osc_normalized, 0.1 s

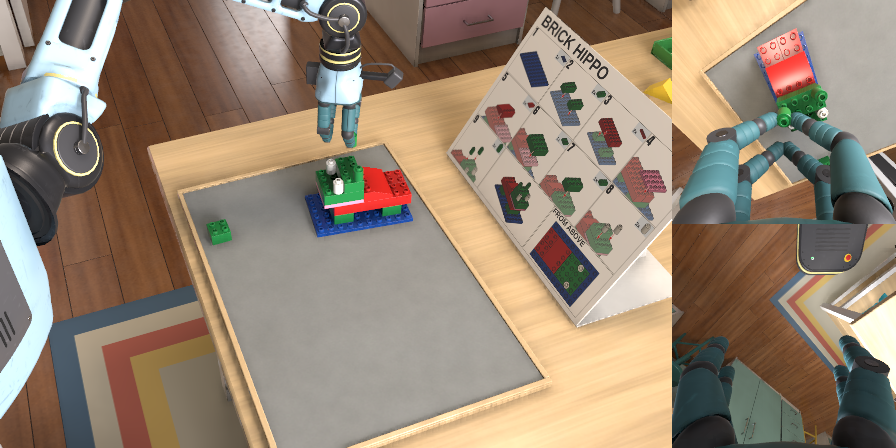R 413 -322 347, 0 0 -100, 0 100 0, 112, tips 19 -66 131, 19 66 131, -19 66 131, -19 -66 131. L 266 627 149, -1 0 -100, 17 -98 0, 9, tips 19 12 130, 19 -13 130, -19 -6 130, -19 4 130. Base. Camera 584 -305 913, -23 68 -70, 94 33 0

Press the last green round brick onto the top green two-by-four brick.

[0.000, 0.000, 0.000, 0.000, 0.000, 0.000, -1.00, 0.000, 0.000, 0.000, 0.000, 0.000, 0.000, 0.000, 0.000, 0.000, 0.000, 0.000, 0.000, -0.002, 0.000, 0.000, 0.000, 0.000, 0.000, 1.00, 0.000, 0.000, 0.000, 0.000, 0.000, 0.000, 0.000, 0.000, 0.000, 0.000, 0.000, 0.000, 0.000, 0.000, 0.000]
